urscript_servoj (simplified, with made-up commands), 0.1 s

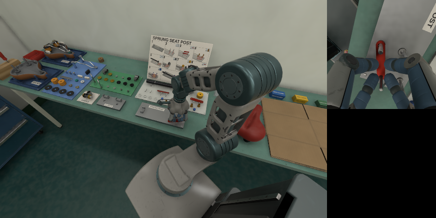R joints 99 -87 -3 139 0 44 70, 276 -219 832, 0 0 -100, 12 -99 0, 21, tips 0 -20 157, 20 0 157, 0 20 157, -20 0 157. Torso joints 500. Camera -2 115 1465, 47 -39 -79, -64 -77 0
servoj([1.7349, -1.5102, -0.0450, 2.4222, -0.0019, 0.7631, 1.2264])
rq_move(221)
set_thumb([0.000, -0.020, 0.157])
set_index([0.020, 0.000, 0.157])
set_middle([0.000, 0.020, 0.157])
set_ring([-0.020, 0.000, 0.157])
set_torso([0.500])

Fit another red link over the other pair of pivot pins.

servoj([1.7344, -1.4732, -0.1269, 2.3433, 0.0038, 0.9261, 1.2646])
rq_move(220)
set_index([0.019, 0.000, 0.157])
